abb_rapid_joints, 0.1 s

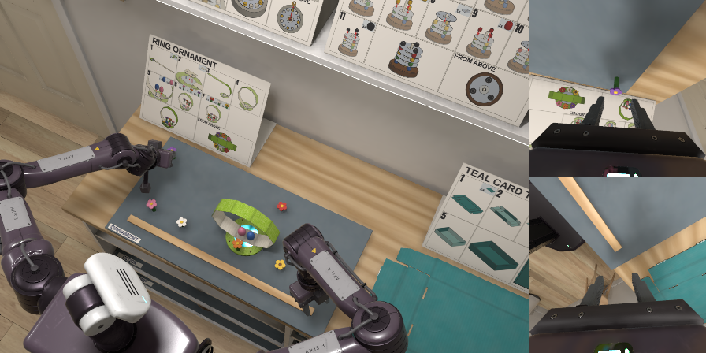R joints 110 46 -126 113 -80 5 -88, 397 -277 927, -13 -22 -97, 87 -50 0, 50. L joints 77 61 -95 95 -44 -34 126, 617 336 903, 59 15 -79, -24 97 0, 48. Torso joints 757. Base. Camera -43 -370 2398, 43 23 -87, 46 -89 -1
T_ROB_R: MoveAbsJ [109.9,46.2,-126.0,113.1,-80.0,4.9,-87.6], vmax, fine, tool0;
T_ROB_R: g_MoveTo 50.4;
T_ROB_L: MoveAbsJ [76.5,60.6,-95.2,95.0,-43.5,-34.2,126.2], vmax, fine, tool0;
T_ROB_L: g_MoveTo 47.9;
Set_torso [756.6];
Set_base [0.0,0.0,0.0];

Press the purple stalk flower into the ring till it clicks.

T_ROB_R: MoveAbsJ [109.9,46.3,-126.0,113.3,-80.0,4.9,-87.5], vmax, fine, tool0;
T_ROB_L: MoveAbsJ [76.1,60.2,-95.3,94.4,-42.5,-34.3,125.7], vmax, fine, tool0;
Set_base [0.0,0.1,0.0];
